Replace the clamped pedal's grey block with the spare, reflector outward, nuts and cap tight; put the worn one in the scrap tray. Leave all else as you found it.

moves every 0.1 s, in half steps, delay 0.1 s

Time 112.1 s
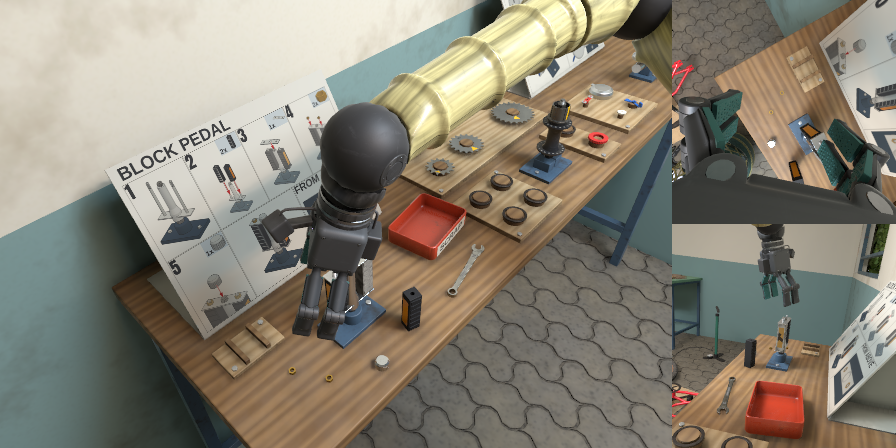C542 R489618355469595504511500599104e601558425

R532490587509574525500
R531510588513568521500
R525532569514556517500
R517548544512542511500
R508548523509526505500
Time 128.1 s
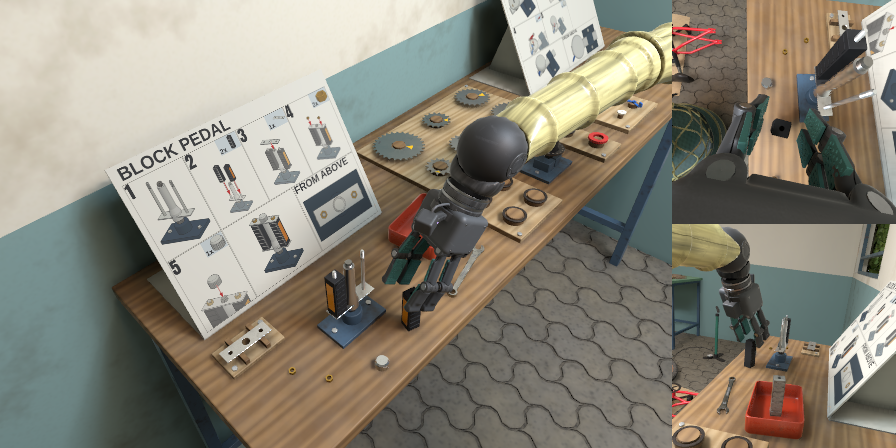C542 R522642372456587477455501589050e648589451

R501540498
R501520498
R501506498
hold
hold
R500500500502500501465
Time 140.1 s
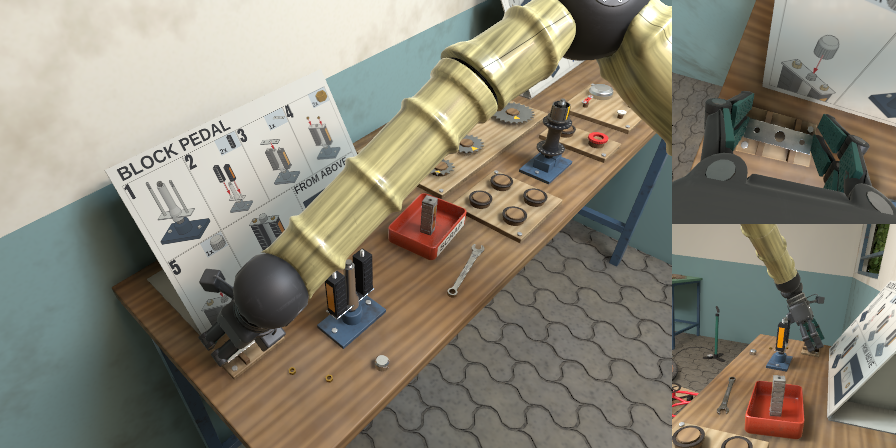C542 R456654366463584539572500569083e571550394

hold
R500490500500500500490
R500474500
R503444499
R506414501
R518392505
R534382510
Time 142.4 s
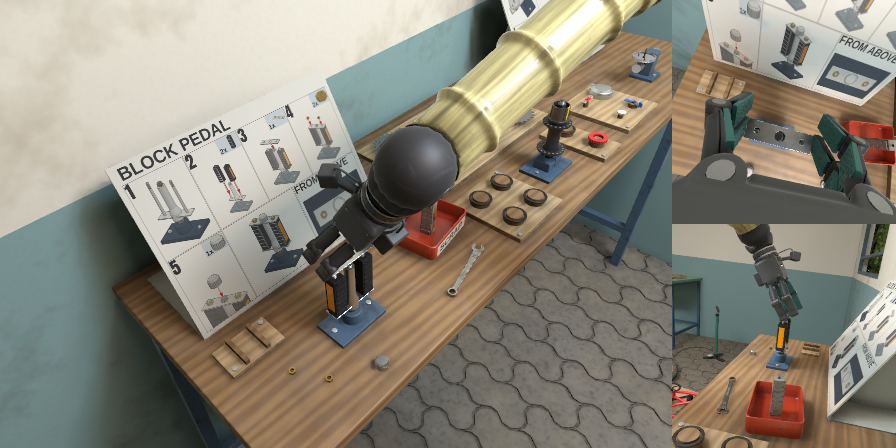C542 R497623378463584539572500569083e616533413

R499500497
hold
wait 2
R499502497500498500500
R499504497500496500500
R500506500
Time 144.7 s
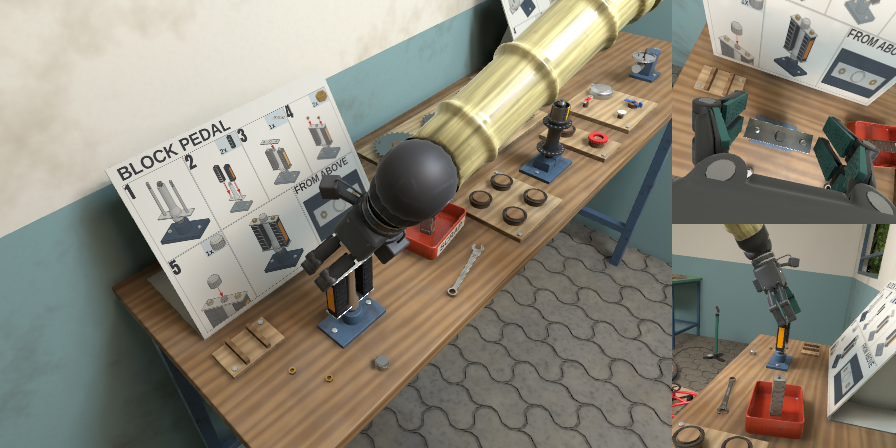C542 R497627378462584538571500571096e615534413

R500498500
R501486498
R501468498
R500438500
R500410500
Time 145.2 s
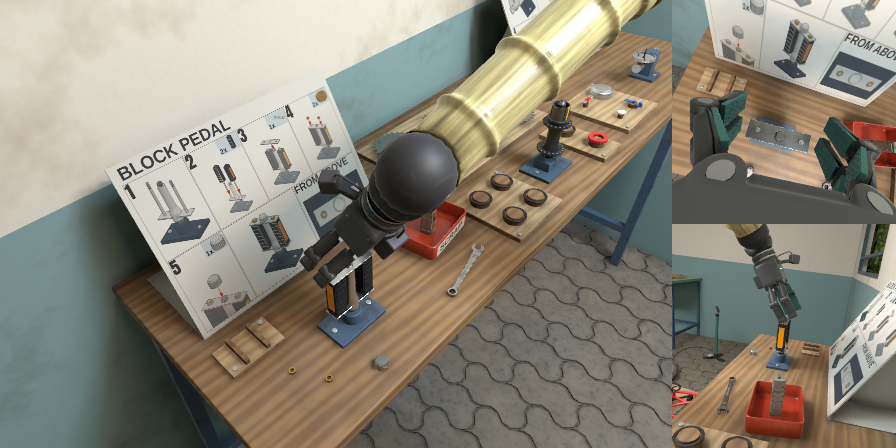C542 R497624378462584538571500571096e616533413

R498390499
R498384499
R498394499
R500412500
R500444500
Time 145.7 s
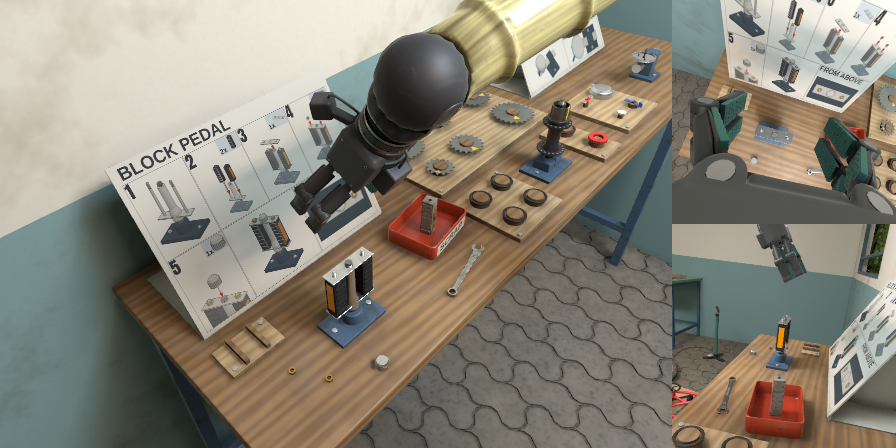C542 R497597378462584538571501571096e624527410

R498474499
R498518499
R500558500
R500592500
R500610500e470526517
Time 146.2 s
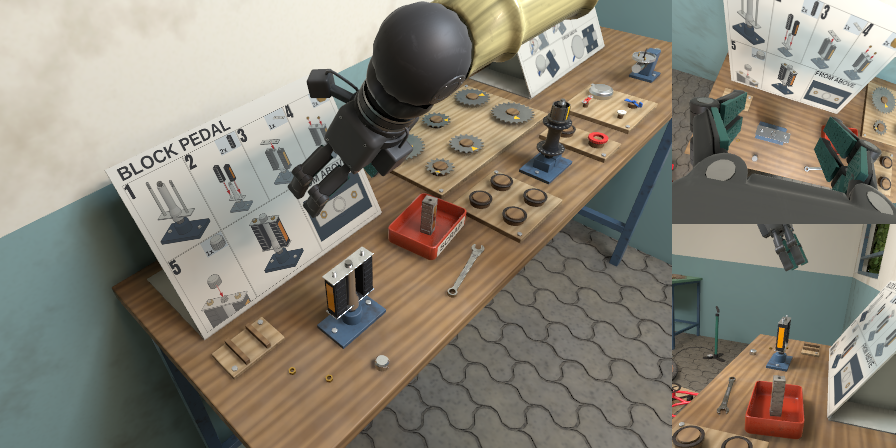C542 R497595378462584538571500571096e625527409

R501606498e468526516
R501590498e471522511
R502566497e478516506
R501542498e486512504
R501522498e492506502
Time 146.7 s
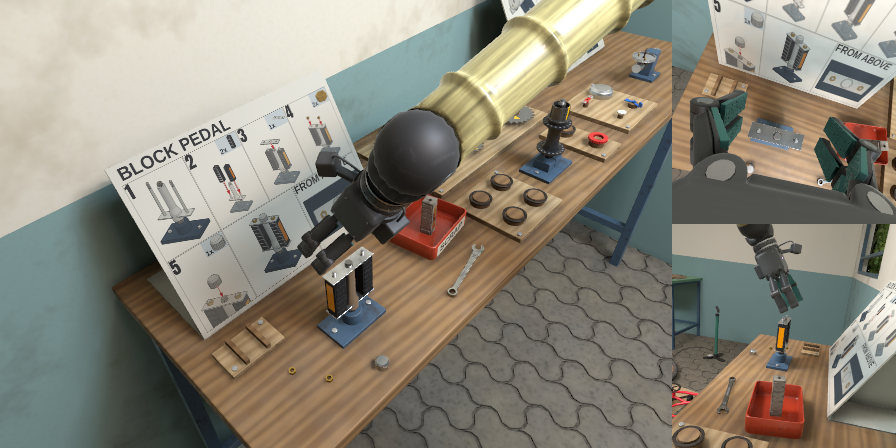C542 R497620378462584538571500571096e617532412

Re497502501
hold
hold
hold
hold
R500482500500496500460
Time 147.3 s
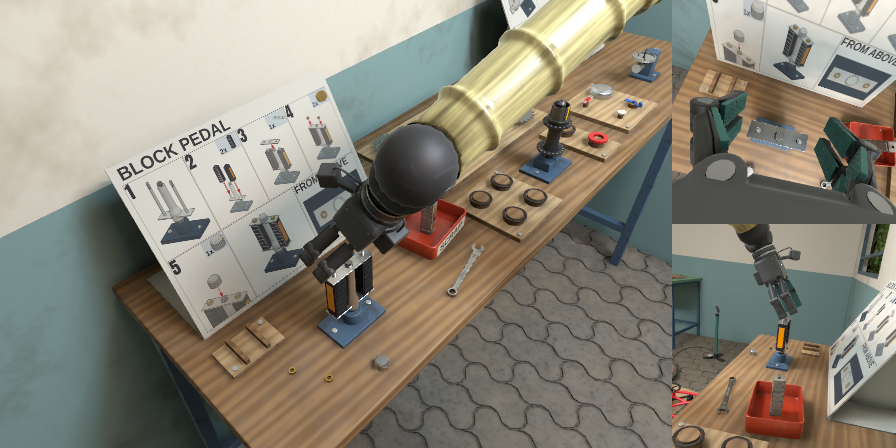C542 R497623378462584538571500571096e617533412

R500460500499490497460
R501428498496482495460
R499404497493474492460
R498390499492468489500
R498390495492464489500
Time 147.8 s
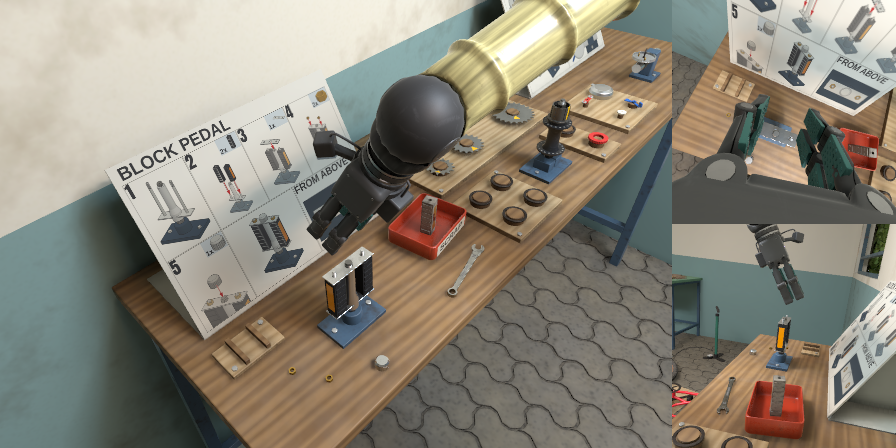C542 R497609378460587531561500579040e623533415

R493408484492466489500
R488434468494470490500
R478468442497468489500e464506494
R468490418495464488500
R463502406496462486500
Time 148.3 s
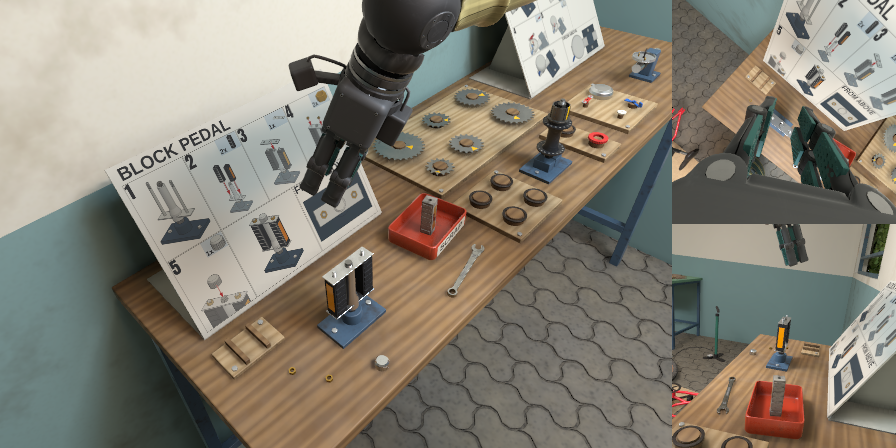C542 R495588371463592514534500594032e624534416

R464504404496460486500
R472508418498464487500
R480522441498468487500
R488554464498466487500
R492586477501460487500
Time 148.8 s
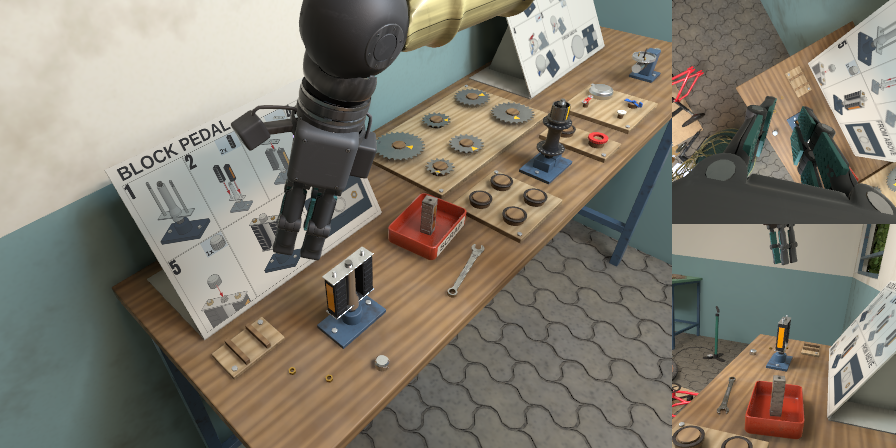C542 R487590349472596501501499600032e607536410

R497608489502456485500
R500618496503454483500
R503622499504454484500
R503622499506456485500
R503620499508458486500
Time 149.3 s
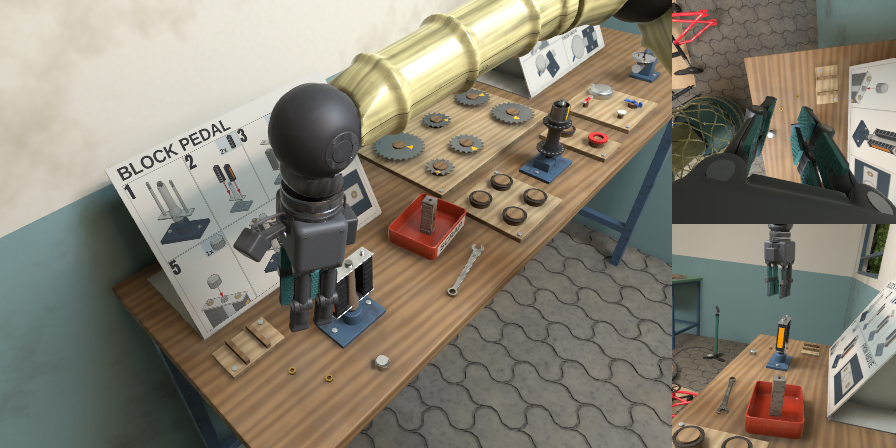C542 R486614346486599495465500594032e594549414

R503618499507460488500
R503606499506468490500
R502588501506476494500
R501562498504484497500
R501540498502490497500
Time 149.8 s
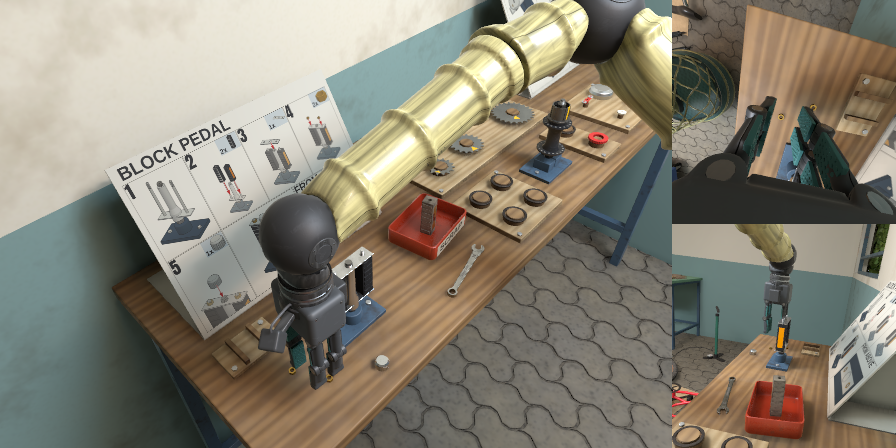C542 R487645346499600499435500576032e582562415

R500518500501496498500
R500506500
hold
hold
R501512498500502500487
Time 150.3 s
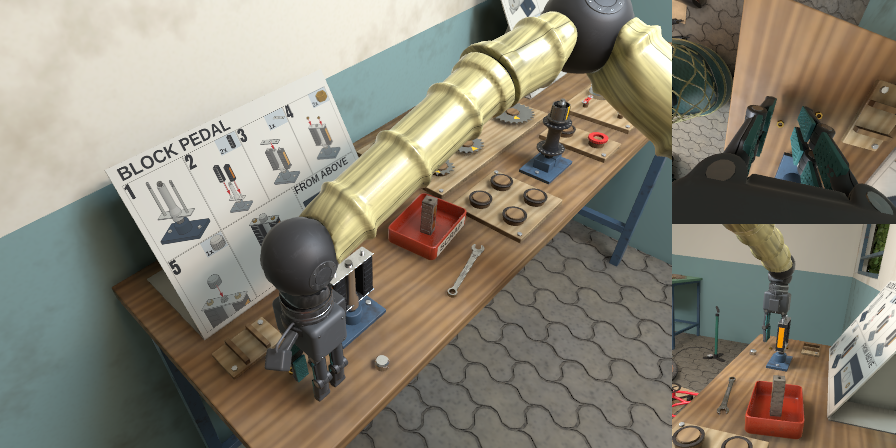C542 R487652346500600500430500572032e580564415

R501526498
R501528498
R498522499
hold
R500502500
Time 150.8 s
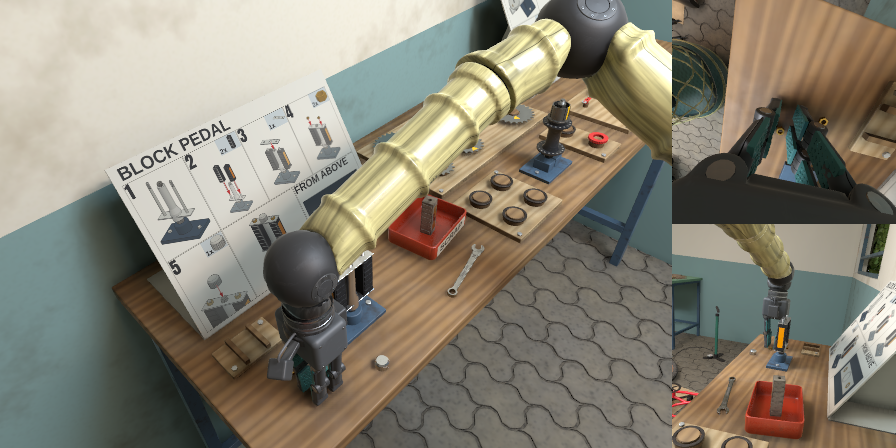C542 R487658346500600500431500572019e579566415

hold
hold
R501502498500500500488
hold
hold
R500500500
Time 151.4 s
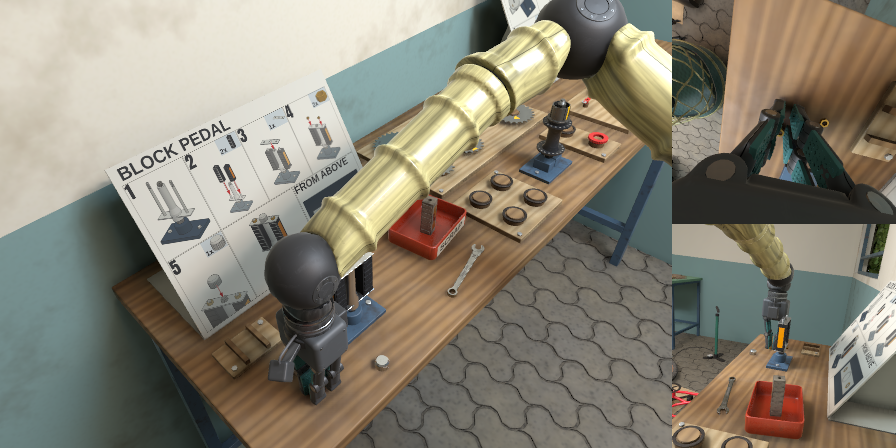C542 R487658346500600500431500572009e579567415

R500490500500498500500
R500476500500492500500
R500452500500476500500
R500430500500454500500
R501418503500436500500
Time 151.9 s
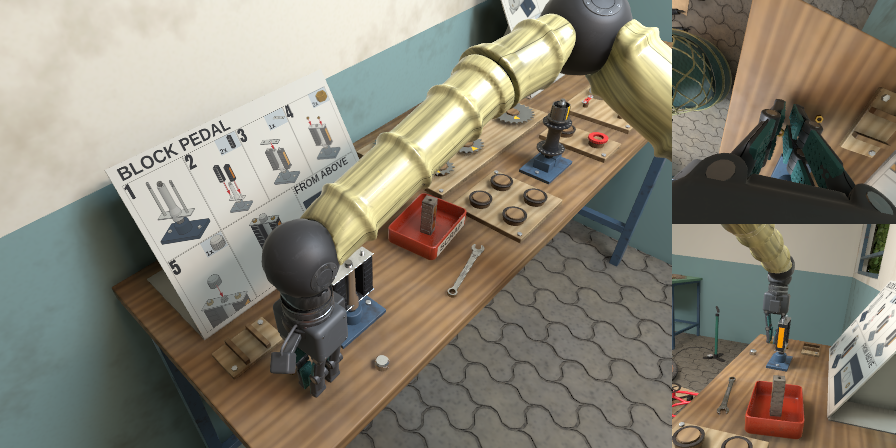C542 R487651346500600500422500563009e580565415

R502416505500422500500
R504416509500414500500
R507418513501412498500
R510422519501410498500
R514428528500410500500
